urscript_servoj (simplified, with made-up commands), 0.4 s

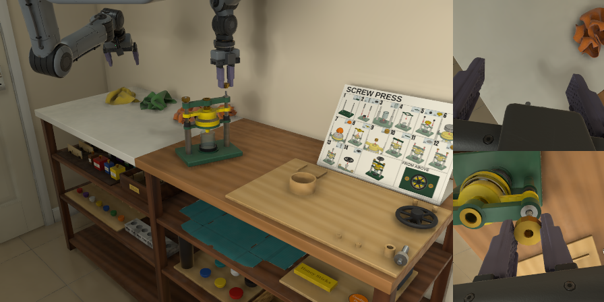R joints 81 15 -113 71 -64 0 -78, 533 -111 268, 0 0 -100, 70 -71 0, 28. L joints 12 10 -2 94 3 -74 19, 608 324 320, 54 16 -83, 31 -95 2, 94. Torso joints 780. Base. Camera -896 -480 648, 89 23 -40, 24 -97 -2
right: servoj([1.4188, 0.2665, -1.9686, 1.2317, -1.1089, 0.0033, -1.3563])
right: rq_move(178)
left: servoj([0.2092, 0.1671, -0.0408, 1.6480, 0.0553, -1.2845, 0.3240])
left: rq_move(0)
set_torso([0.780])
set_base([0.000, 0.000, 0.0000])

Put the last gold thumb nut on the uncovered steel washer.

right: servoj([1.4141, 0.2600, -1.9719, 1.2180, -1.1053, 0.0070, -1.3657])
right: rq_move(254)
left: servoj([0.2091, 0.1661, -0.0393, 1.6483, 0.0542, -1.2845, 0.3233])
set_base([0.000, 0.000, -0.0001])
